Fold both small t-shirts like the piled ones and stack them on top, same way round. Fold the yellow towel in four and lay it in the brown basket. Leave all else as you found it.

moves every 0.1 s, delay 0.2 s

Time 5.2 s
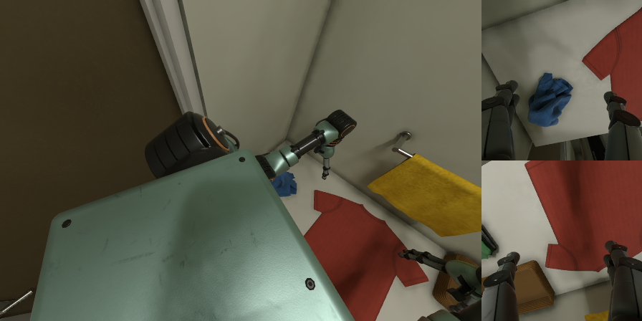C555 R639651254500600500454500589126t500425646i512574647m488574647e572610214 L574651355500600500546500411126t500575645i512426647m488426647e507618319 E562555

E346504
E362504
E388503
E420502
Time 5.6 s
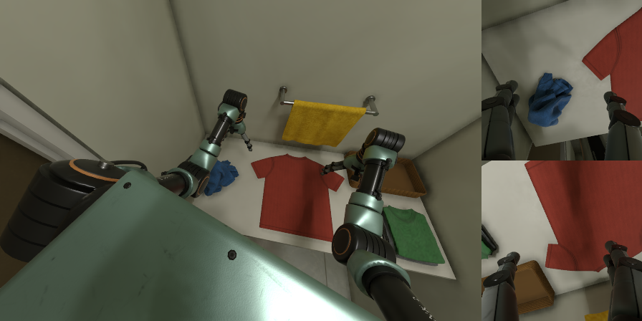C556 R598651335500600500410500543126t500425646i512574647m488574647e568610263 L484651376500600500590500457126t500575645i512426647m488426647e453617306 E525556

hold
hold
hold
hold
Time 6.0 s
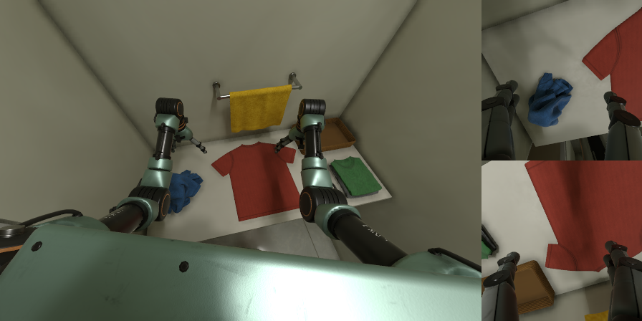C557 R559651362500600500401500511126t500425646i512574647m488574647e555610284 L438651363500600500599500489126t500575645i512426647m488426647e432617287 E506557

hold
hold
hold
hold
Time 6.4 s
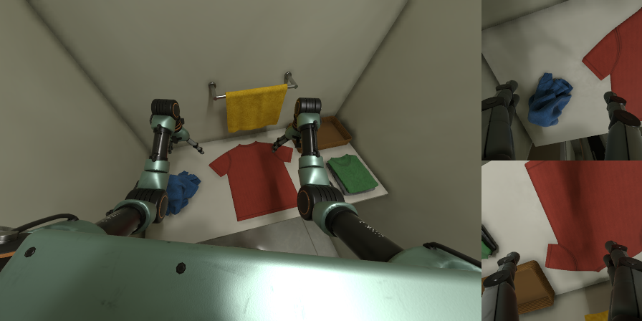C557 R557651363500600500400500510126t500425646i512574647m488574647e554610285 L436651362500600500600500490126t500575645i512426647m488426647e431617286 E505557

hold
hold
hold
hold
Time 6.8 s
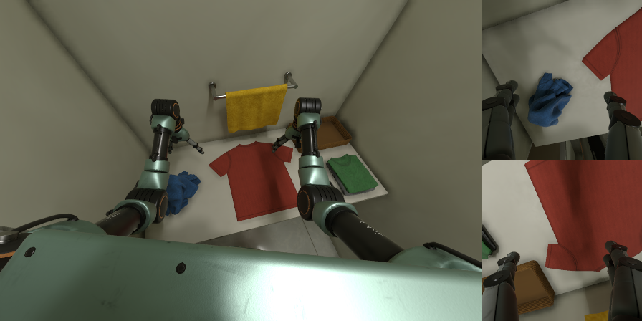C557 R557651363500600500400500510126t500425646i512574647m488574647e554610285 L436651362500600500600500490126t500575645i512426647m488426647e431617286 E505557

hold
hold
hold
hold
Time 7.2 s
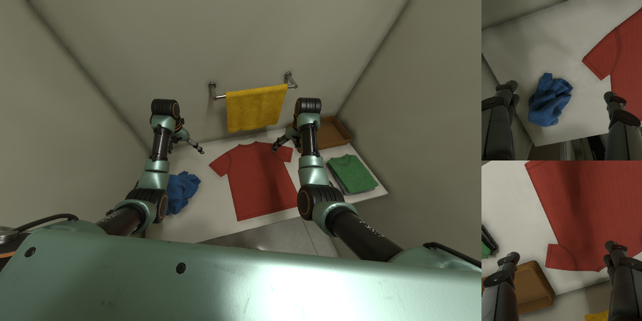C557 R557651363500600500400500510126t500425646i512574647m488574647e554610285 L436651362500600500600500490126t500575645i512426647m488426647e431617286 E505557

R498503493499503501500t500506500i500494500m500494500 L508502499502504499500t500493500i500507500m500507500
R495507487497505502500t500512500i500488500m500488500 L516506500503508498500t500488500i500512500m500512500
R493511480496508502500 L526510501504512497500t500488500i500512500m500512500
R491513477495510503500t500510499i500490499m500490499 L531513503505514497500t500490500i500511500m500511500
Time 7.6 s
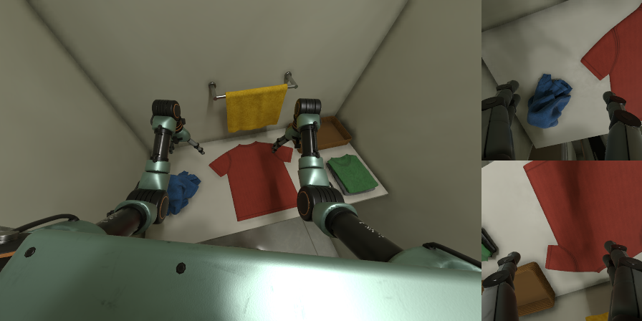C557 R557652361499600499401499513125t500428646i512570647m488570647e554610284 L439652362501600501599499486125t500572646i512430647m488430647e432617286 E505557

R490516475494512503500t500507500i500489500m500489500 L534515503506516496500t500493500i500511500m500511500
R490516475493512503500t500506500i500489500m500489500 L534515503506517496500t500495500i500511500m500511500
R490516475494512503500t500505500i500488500m500488500 L534515503506517496500t500495500i500511500m500511500
R489516474494512503500t500506500i500489500m500489500 L534515503506516495500t500494500i500511500m500511500
